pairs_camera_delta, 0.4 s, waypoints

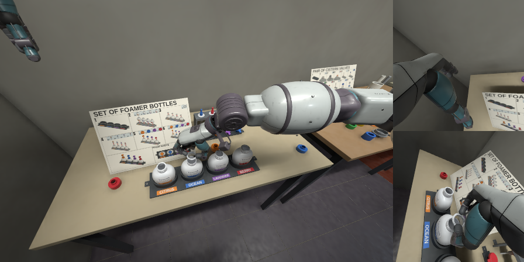R -20 100 534, 0 72 69, -97 -18 19, 16, tips 24 32 134, 26 82 135, 9 55 81. L -431 -212 338, 0 73 68, 72 47 -51, 119, tips 21 14 152, 30 -130 154, 6 -130 154. Base. Head -14 44. Camera 581, 0 -72 -69

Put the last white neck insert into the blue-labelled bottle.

R: position x=-1 y=+16 z=+17 rotation rx=+0.7 ry=-0.6 rz=+0.6 grip=-15 thumb thumb_x=+0 thumb_y=+3 thumb_z=-1 index index_x=+1 index_y=-4 index_z=-2 middle middle_x=+0 middle_y=+0 middle_z=+0 | L: position x=+0 y=+0 z=+0 | base forward=+0 left=+0 turn_left=+0.0
